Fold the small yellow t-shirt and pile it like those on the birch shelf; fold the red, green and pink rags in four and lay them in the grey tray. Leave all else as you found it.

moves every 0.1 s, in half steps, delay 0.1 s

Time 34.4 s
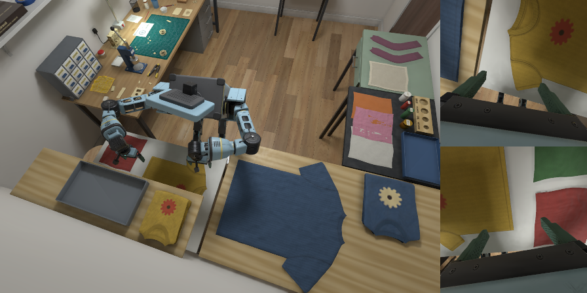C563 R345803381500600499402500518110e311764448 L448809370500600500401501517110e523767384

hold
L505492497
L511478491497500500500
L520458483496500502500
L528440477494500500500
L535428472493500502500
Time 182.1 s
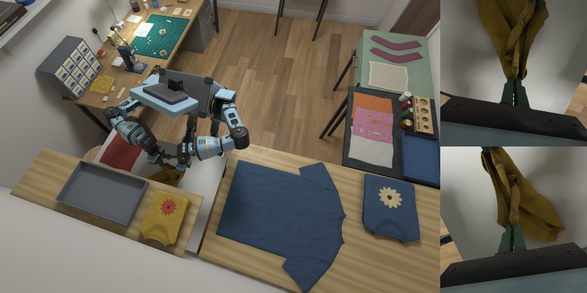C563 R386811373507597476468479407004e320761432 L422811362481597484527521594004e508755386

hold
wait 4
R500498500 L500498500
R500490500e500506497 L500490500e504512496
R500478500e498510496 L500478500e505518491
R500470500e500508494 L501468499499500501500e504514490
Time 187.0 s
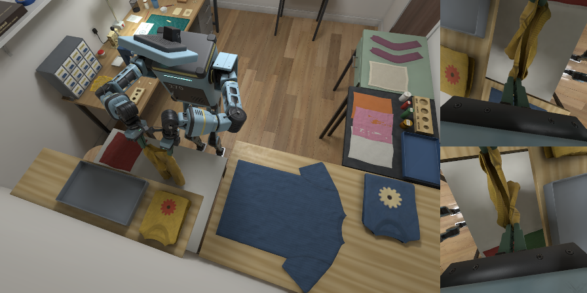C563 R386740370503593464468466412004e333721438 L421740359478593472523533591004e501721393

R497468495495502503500 L498468496493500502500
R500478497496502502500 L500478497
R501488499497500500500 L500490497497498500500
hold
hold
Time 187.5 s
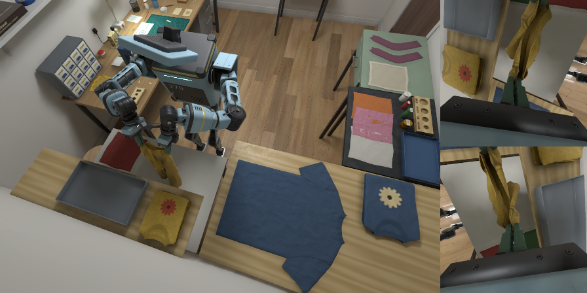C563 R385733369501592460468463413004e334717438 L421734358477592467522537590004e500718393

hold
hold
hold
hold
hold
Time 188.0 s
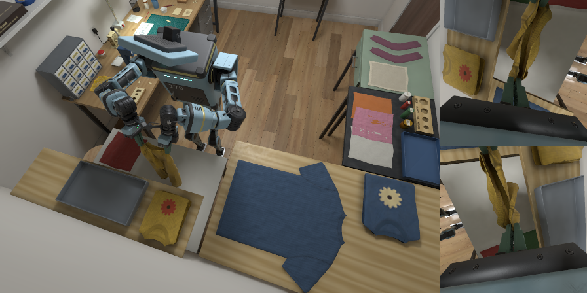C563 R385733369501592460468462413004e334717438 L421734358477592467522538590004e500718393

hold
hold
hold
hold
hold
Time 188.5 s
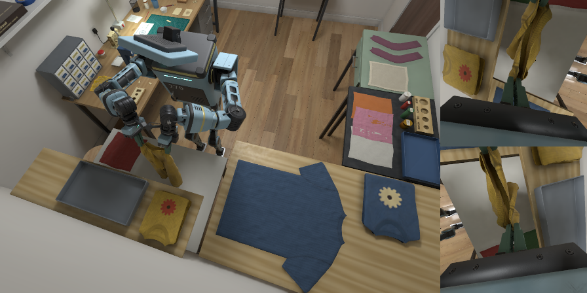C563 R385733369501592460468463413004e334717438 L421734358477592467522537590004e500718393

hold
hold
hold
R497506497 L501504499
R496512496 L501512496
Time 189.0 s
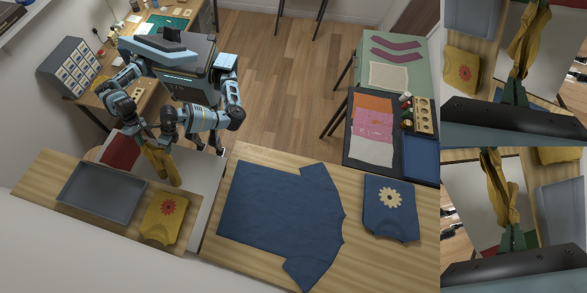C563 R385733369501592460468462413004e334717438 L421734358477592467522538590004e500718393

R496522496 L501522493503500500500
R494526498503500500500 L502526494
R496530499 L504530496503502500500e508510499
R497532500503500500500 L504532498503502500500
R500530506504498498500 L504530504504500498500
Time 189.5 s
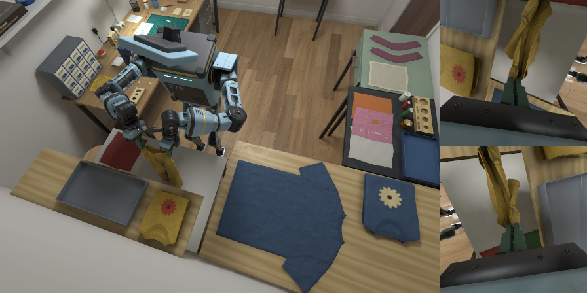C563 R384740368502592461468464413004e333720438 L421740356477592470523535591004e501721393

R504530511507498498500 L506530511505500497500
R505528518507500498500 L508528518505500497500
R506528524507500498500 L509528524507500498500
R507528528507498498500 L507528528507502498500
R509528529507498498500 L509528532507502498500
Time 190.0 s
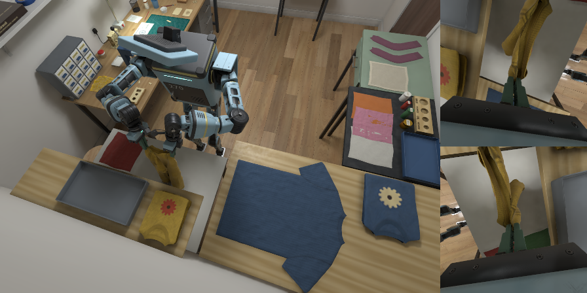C563 R385749373504594467468470410004e330726439 L423749361479595475524530592004e504726393

R511528533507500498500 L511526533507500498500
R511526536507500498500 L511526533507500498500
R511526536507500498500 L511526533505502497500
R511526533507498498500 L512526535505502497500
R510526531507498498500 L511528533507500498500
